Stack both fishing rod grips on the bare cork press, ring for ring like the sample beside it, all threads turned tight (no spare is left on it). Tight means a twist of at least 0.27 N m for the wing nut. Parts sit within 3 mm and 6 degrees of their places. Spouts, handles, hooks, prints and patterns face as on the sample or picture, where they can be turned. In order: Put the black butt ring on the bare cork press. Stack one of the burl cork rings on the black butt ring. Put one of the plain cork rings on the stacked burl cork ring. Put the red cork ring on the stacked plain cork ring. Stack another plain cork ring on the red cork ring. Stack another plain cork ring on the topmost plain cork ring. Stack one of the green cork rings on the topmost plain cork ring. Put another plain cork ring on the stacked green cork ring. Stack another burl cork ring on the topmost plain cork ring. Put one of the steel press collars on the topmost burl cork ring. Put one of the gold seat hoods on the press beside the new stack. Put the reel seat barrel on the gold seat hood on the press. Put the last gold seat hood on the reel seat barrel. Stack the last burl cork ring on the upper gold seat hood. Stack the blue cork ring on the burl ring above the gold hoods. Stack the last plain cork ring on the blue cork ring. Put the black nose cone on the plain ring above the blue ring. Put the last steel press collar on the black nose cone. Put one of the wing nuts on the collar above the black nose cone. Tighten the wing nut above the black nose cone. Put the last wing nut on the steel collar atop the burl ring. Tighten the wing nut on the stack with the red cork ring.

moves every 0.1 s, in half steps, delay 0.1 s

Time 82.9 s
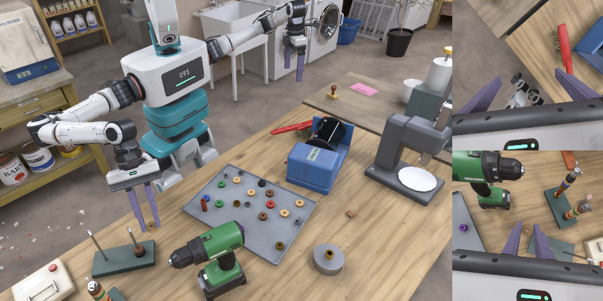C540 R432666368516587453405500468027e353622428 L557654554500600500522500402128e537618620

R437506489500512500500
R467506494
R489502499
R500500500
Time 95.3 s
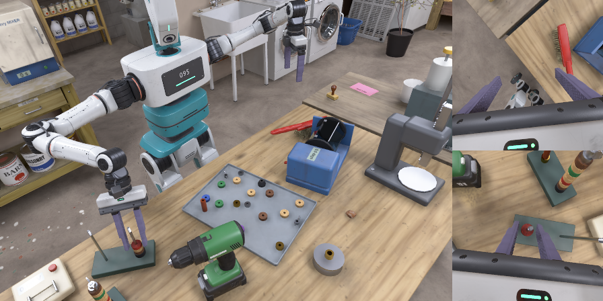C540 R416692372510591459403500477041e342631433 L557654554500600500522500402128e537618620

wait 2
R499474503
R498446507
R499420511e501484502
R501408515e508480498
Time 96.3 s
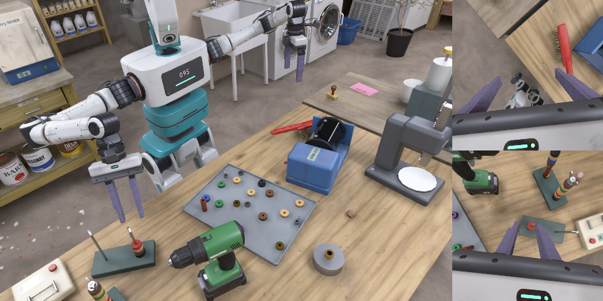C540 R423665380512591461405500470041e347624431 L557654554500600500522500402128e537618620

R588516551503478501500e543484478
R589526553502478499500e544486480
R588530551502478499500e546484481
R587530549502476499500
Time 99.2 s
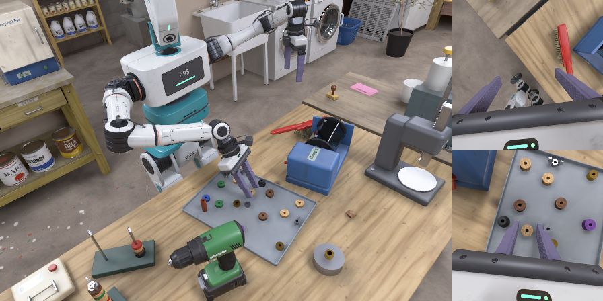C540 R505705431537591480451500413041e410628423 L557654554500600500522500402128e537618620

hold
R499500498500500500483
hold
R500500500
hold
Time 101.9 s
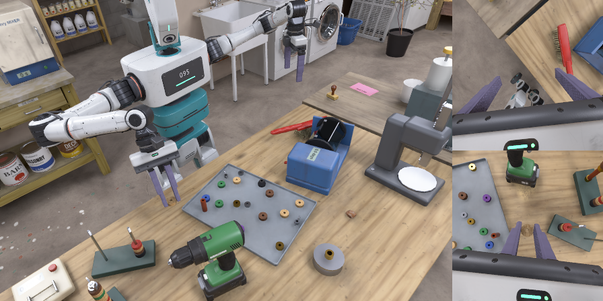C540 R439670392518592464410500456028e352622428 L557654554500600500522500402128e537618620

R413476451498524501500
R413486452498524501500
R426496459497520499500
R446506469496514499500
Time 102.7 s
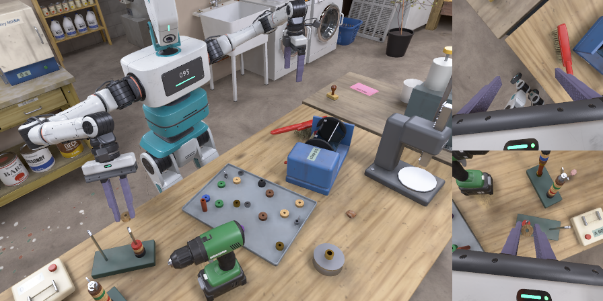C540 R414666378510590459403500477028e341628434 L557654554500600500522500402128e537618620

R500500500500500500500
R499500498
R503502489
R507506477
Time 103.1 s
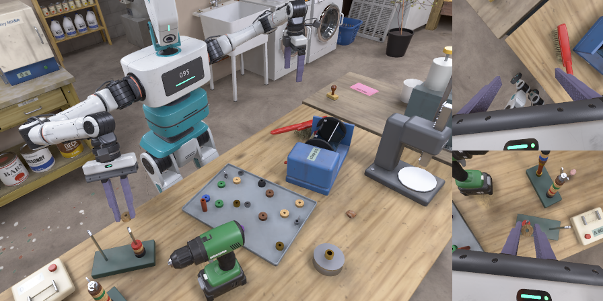C540 R415666377510591459403500477028e342627433 L557654554500600500522500402128e537618620

R508508472
R506506473
R503506484
R501508496
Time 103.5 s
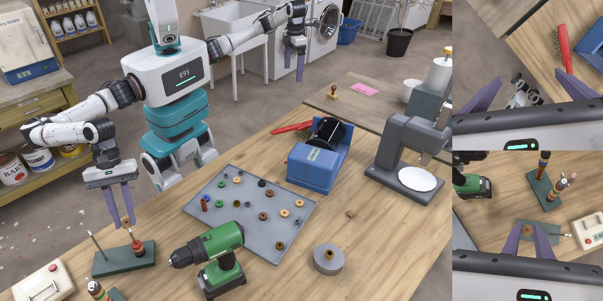C540 R416667371510591459403500477028e345626431 L557654554500600500522500402128e537618620

R500512500
R500512500
R500508500
hold
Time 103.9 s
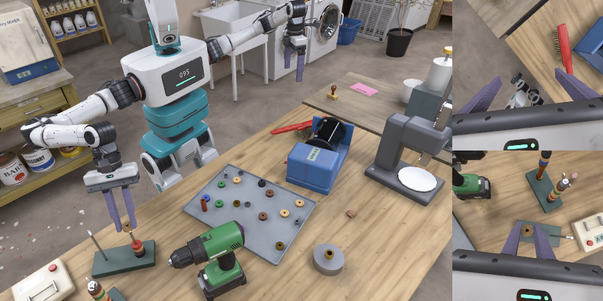C540 R416669371510591459403500477028e344627432 L557654554500600500522500402128e537618620

hold
hold
R500520500
R500542500
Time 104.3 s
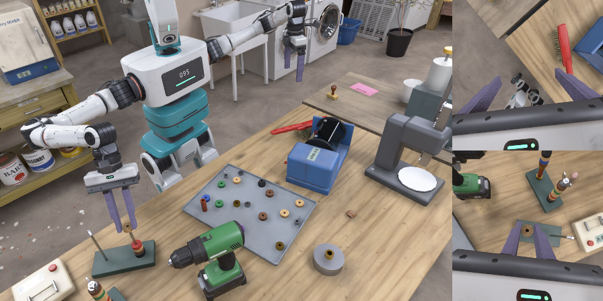C540 R416671371510591459403500477028e344627432 L557654554500600500522500402128e537618620

R500562500
R500570500
R500562500
R500546500499500498512
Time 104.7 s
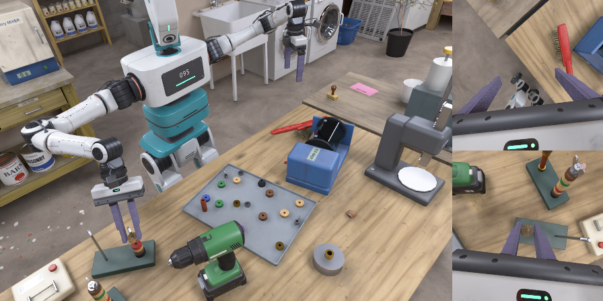C540 R416685371509591459403500477028e343630433 L557654554500600500522500402128e537618620

R500524500
hold
hold
hold
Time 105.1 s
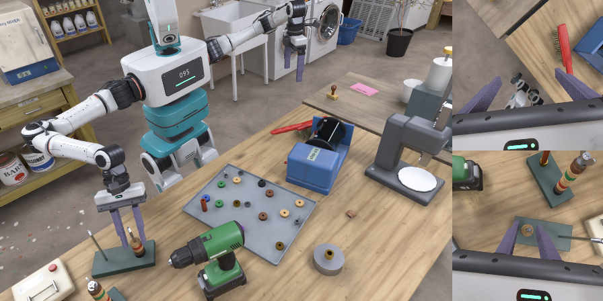C540 R416689371510590458403500477040e342630433 L557654554500600500522500402128e537618620

R500500500
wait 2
R499472504
R499442511
R499416517e503484501
R503406522503498501500e506476498
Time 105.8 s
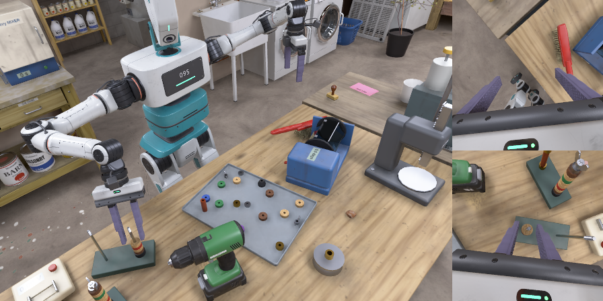C540 R416680373510590458403500477040e342629433 L557654554500600500522500402128e537618620

R527420539503496501500
R553450554501492502500
R572486565500490500500
R577512570500490500500
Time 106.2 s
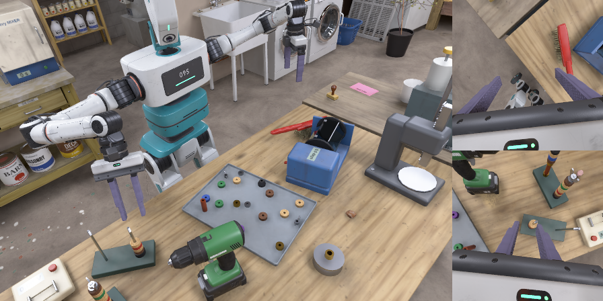C540 R424665383512591459404500473040e347624430 L557654554500600500522500402128e537618620

R578526572502490499500
R580530573502488499500
R580532573502488499500e556476480
R580532571502488499500
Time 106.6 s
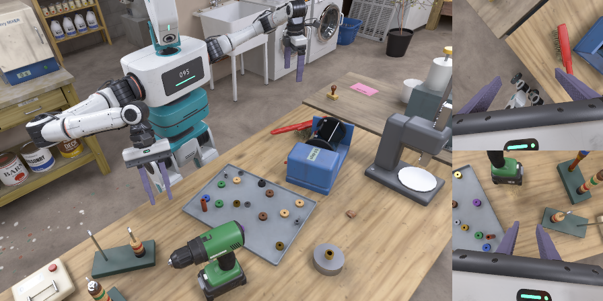C540 R441671399515591461406500465040e358620426 L557654554500600500522500402128e537618620

R577530570500488500500
R578530572500488500500
R578530572502490499500
R580530571501490497500
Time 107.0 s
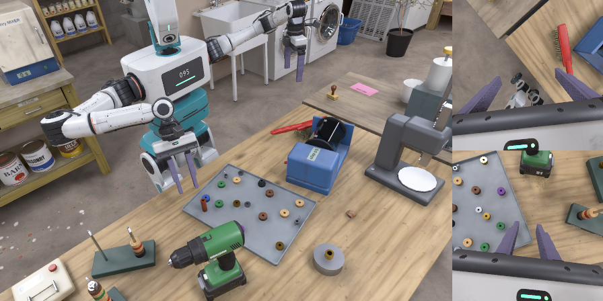C540 R458678415517591462410500457040e376617422 L557654554500600500522500402128e537618620

R580530571499488498500e591490496
R578530572500488500500e593490501
R577528570500488500500e595498507
R577530570500488500500e594504512
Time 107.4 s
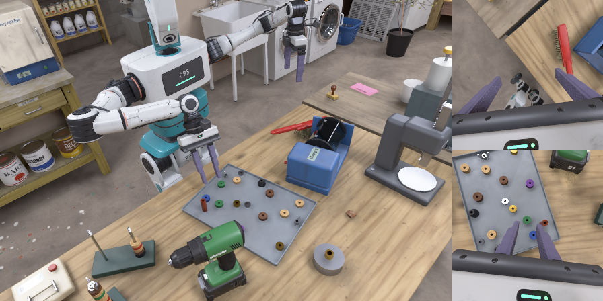C540 R475684431521591463413500450040e397615422 L557654554500600500522500402128e537618619

R577534570501488497500e592508519
R569540564501490497500
R545548540499494498500
R518550517
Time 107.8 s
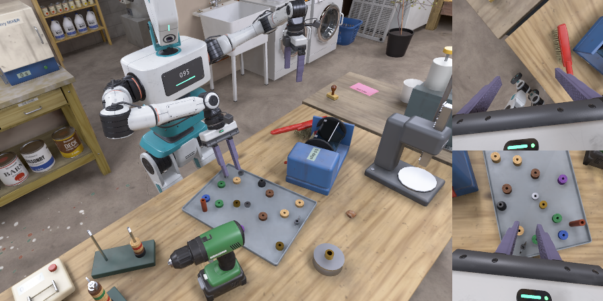C540 R491693446524591465418500443040e415619427 L557654554500600500522500402128e537618620

R506532504
R500510500
hold
hold
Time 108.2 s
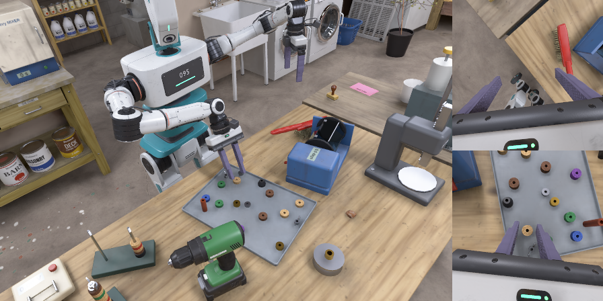C540 R492698447524591465418500443040e416621427 L557654554500600500522500402128e537618620

hold
hold
R499514498
R499528498
R499534498
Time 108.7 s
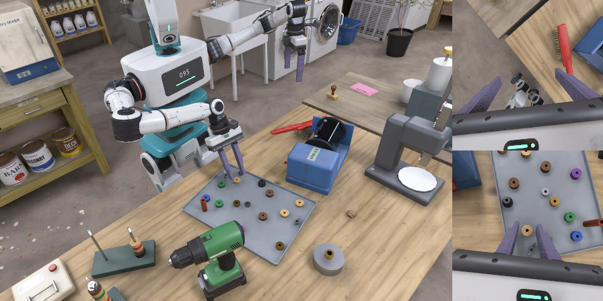C540 R492701447524591465418500443040e417623427 L557654554500600500522500402128e537618620

R500530500500498500500
R500518500
hold
hold
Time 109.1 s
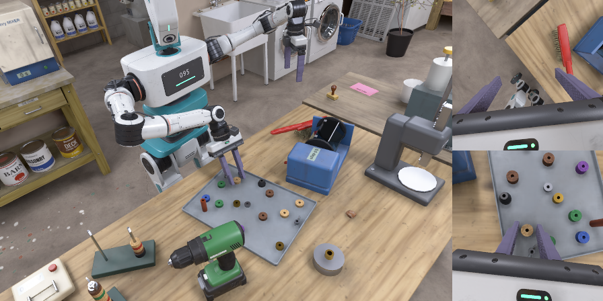C540 R492706447525591465418500442040e417625426 L557654554500600500522500402128e537618620

R500500500500500500483
hold
hold
hold
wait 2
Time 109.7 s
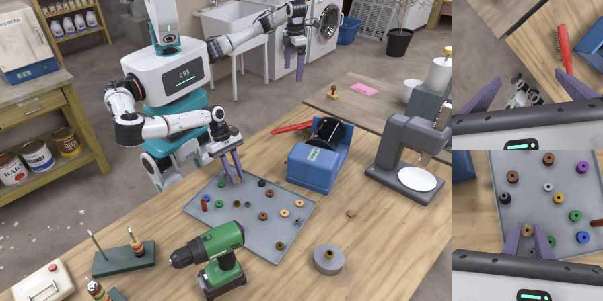C540 R492706447525591465418500442028e417625426 L557654554500600500522500402128e537618620

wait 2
R499474498
R494448494500502500500
R472438478501504502500
R450442457501506502500e436468483
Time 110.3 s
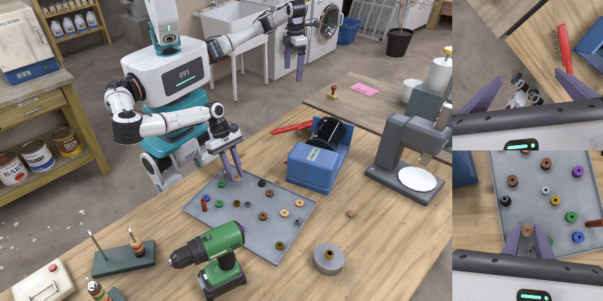C540 R490698445524591465418500443028e413621425 L557654554500600500522500402128e537618620

R435452443502510499500e416474481
R427462437502512499500e409482485
R427466435501510502500
R427466435499510503500
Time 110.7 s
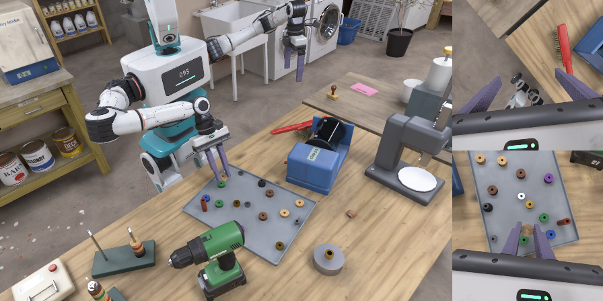C540 R476688432522591465414501449028e393617421 L557654554500600500522500402128e537618620

R424466434499510503500
R424468434500510500500
R427468435500512500500
R427466435499512503500e423502515
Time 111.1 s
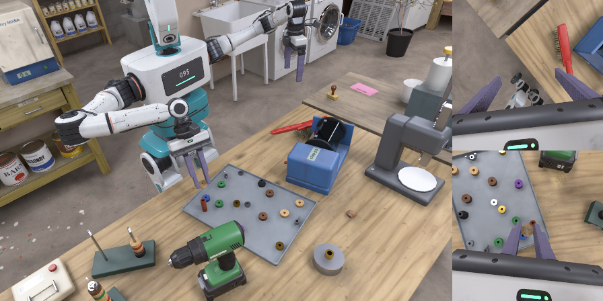C540 R460681418519591463410501456028e372618422 L557654554500600500522500402128e537618620

R427466435499510503500e430502518
R427466435500510500500
R425466436500512500500
R424466434498512501500
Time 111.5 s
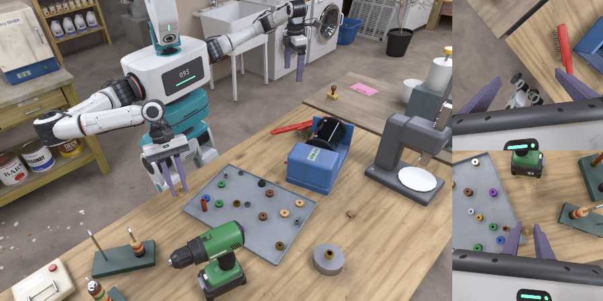C540 R446674405516591462408501462028e360619425 L557654554500600500522500402128e537618620

R427468435498510501500
R426470434499510503500
R424476434499512503500
R427486435498512501500
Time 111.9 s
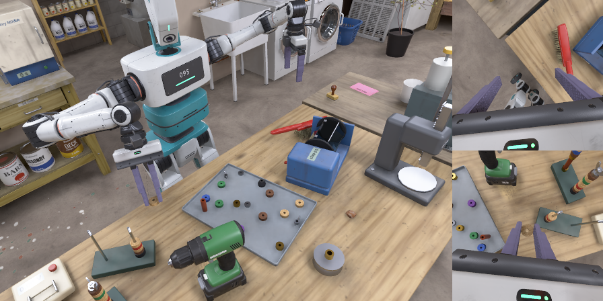C540 R427666388512591460404500471028e346624431 L557654554500600500522500402128e537618620

R438498446498510501500
R454506460498506501500
R476506478
R494502494500502500500
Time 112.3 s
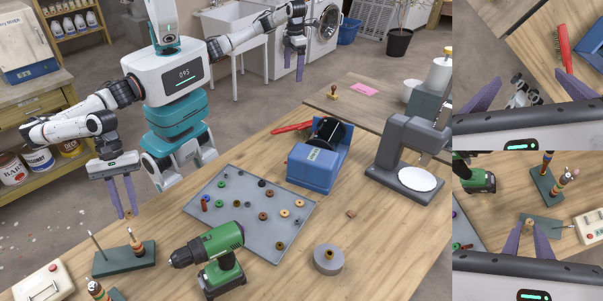C540 R415666378510591459403500476028e342627433 L557654554500600500522500402128e537618620

hold
hold
R500500500
R501500497
R502502487
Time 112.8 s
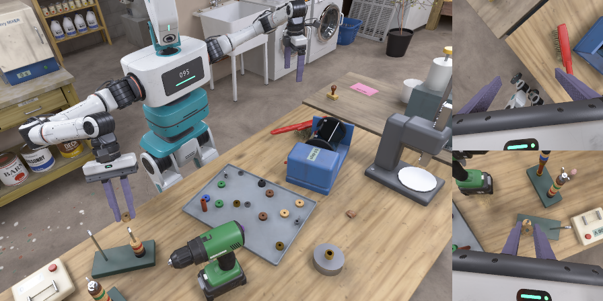C540 R415666377510591459403500477028e342627433 L557654554500600500522500402128e537618620

R505504477
R508506472
R507506475
R503508484
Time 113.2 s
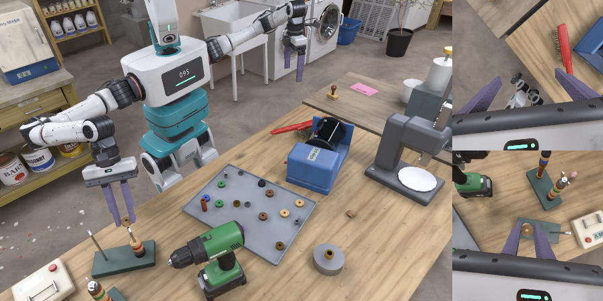C540 R416667373510591459403500477028e345626432 L557654554500600500522500402128e537618620

R501508496
R500510500
R501512502
hold
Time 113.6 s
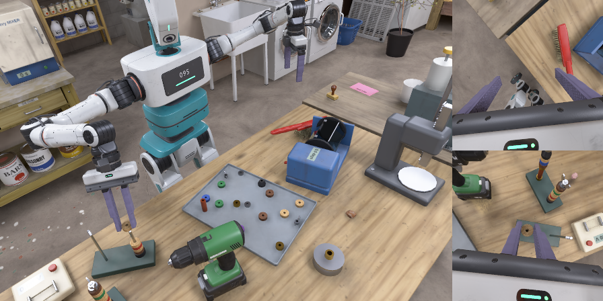C540 R416669371510591459403500477028e345627432 L557654554500600500522500402128e537618620

R500502500
hold
hold
R500518500
R500536500
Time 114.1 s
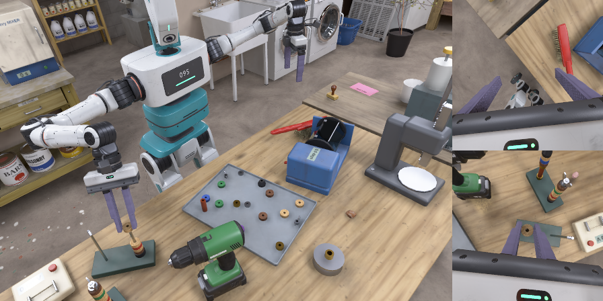C540 R416670371510591459403500477028e344627432 L557654554500600500522500402128e537618620

R500552500
R500560500
R501562502
R501540502500500500514
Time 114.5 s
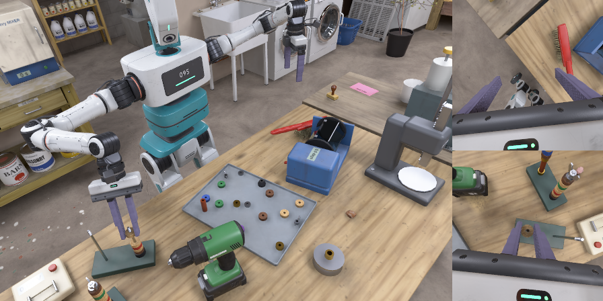C540 R416682371510591459403500477027e343629432 L557654554500600500522500402128e537618620

R501520502
hold
R501502502
hold
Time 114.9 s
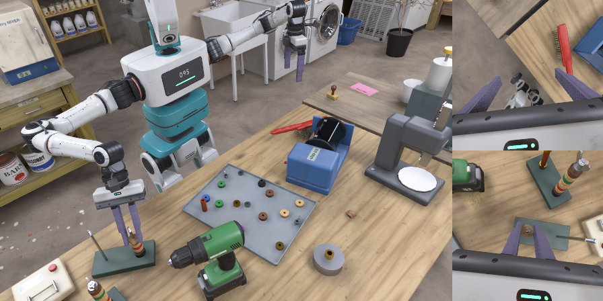C540 R416685371510591459403500477030e343630433 L557654554500600500522500402128e537618620

hold
hold
hold
R499474504
R499446509
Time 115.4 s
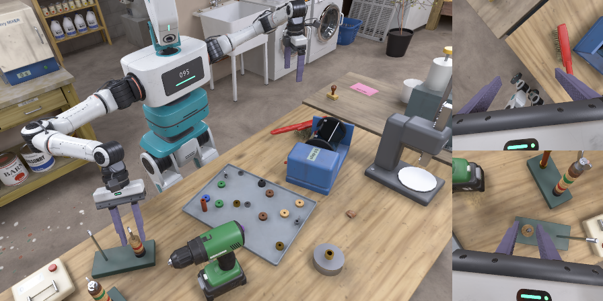C540 R416685372510591459403500477041e343630433 L557654554500600500522500402128e537618620

R499422517e503482501
R508412525e511478494
R533432538500504500500e527476485
R560468550500508500500e541470478
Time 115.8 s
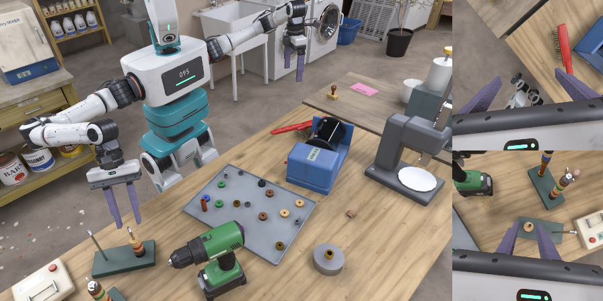C540 R418668376510590459403500477041e343627432 L557654554500600500522500402128e537618620

R576500553500508500500
R579524554501510502500
R577538555503510501500
R577540555502508499500
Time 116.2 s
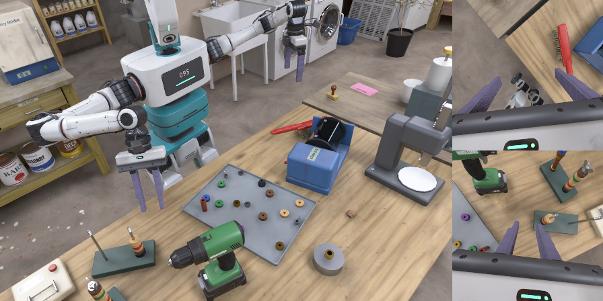C540 R436670390506591458401499485041e358620426 L557654554500600500522500402128e537618620

R577540555499508498500
R577540555499508498500e578486481
R577540555502508499500e586484485
R577540555502510499500
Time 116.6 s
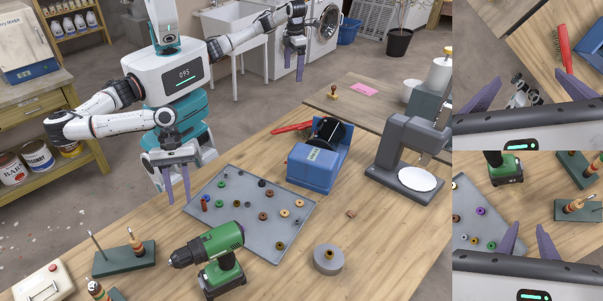C540 R450678401504591458400500491041e371618422 L557654554500600500522500402128e537618620

R577540555500510500500
R576542553499508498500
R574544552499508498500
R566548548500508500500
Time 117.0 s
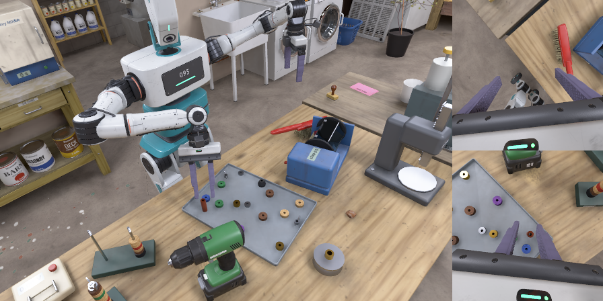C540 R469689415500590457400500499041e398618422 L557654554500600500522500402128e537618620

R543552530
R516552512e524516503
R502532499
R500510500501500497500
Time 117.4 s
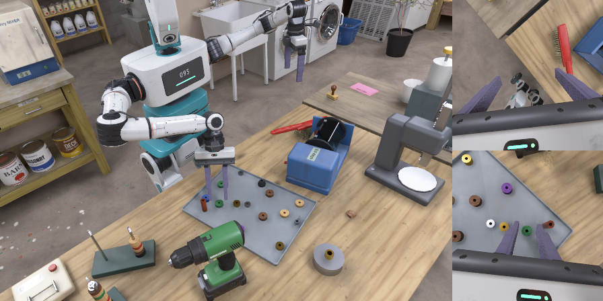C540 R475699419499590457400499501041e406622423 L557654554500600500522500402128e537618620

hold
R500498500
hold
hold
R500514500
